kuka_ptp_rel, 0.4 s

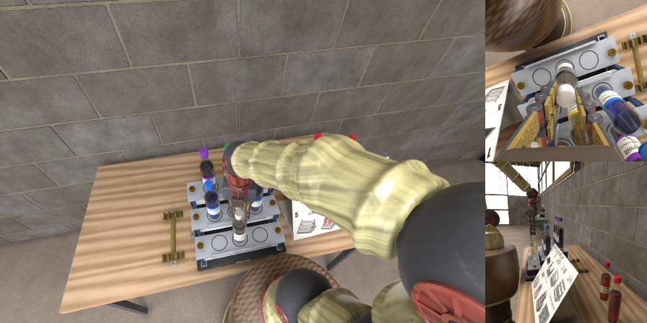R joints 1 -28 33 127 1 48 -146, 327 0 1055, 1 1 -100, 59 81 2, 27. Torso joints 229. Base. Camera 40 153 1716, 55 -32 -77, -50 -87 0

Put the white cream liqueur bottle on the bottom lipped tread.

PTP_REL {A1 0.12, A2 0.36, A3 0.56, A4 0.10, A5 0.02, A6 -1.01, A7 -0.16}
GRIP(15.8)
